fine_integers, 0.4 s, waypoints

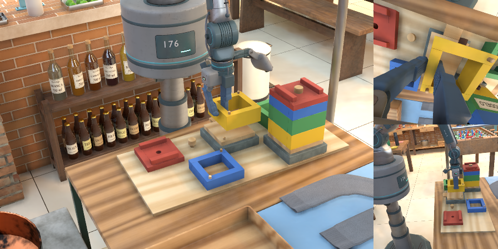R 536 65 135, -1 0 -100, -22 98 0, 19. Camera 1784 -288 879, -84 16 -52, 22 97 -5
53560,6544,13510,3445,-31162,-5,1928

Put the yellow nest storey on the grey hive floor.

53088,5325,12310,3443,-31157,-34,0
